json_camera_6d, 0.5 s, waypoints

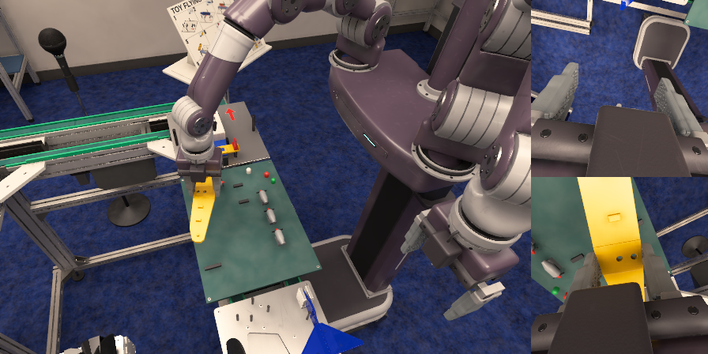R -149 30 826, -3 66 75, -100 -2 -2, 51. L 241 142 486, -3 66 75, -32 -72 62, 94. Base. Camera 1685, 3 -66 -75
{"right": {"position": [-0.149, 0.030, 0.826], "rotation": [-0.003, 0.747, -0.665, -0.999, -0.024, -0.022], "gripper": 0.051}, "left": {"position": [0.241, 0.142, 0.486], "rotation": [-0.948, 0.219, -0.232, -0.317, -0.720, 0.618], "gripper": 0.094}, "base": [0.000, 0.000, 0.000]}

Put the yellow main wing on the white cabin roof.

{"right": {"position": [-0.152, -0.073, 0.917], "rotation": [-0.533, 0.626, -0.569, -0.846, -0.417, 0.333], "gripper": 0.040}, "left": {"position": [0.241, 0.143, 0.486], "rotation": [-0.948, 0.218, -0.233, -0.317, -0.719, 0.619], "gripper": 0.094}, "base": [0.000, 0.000, 0.000]}
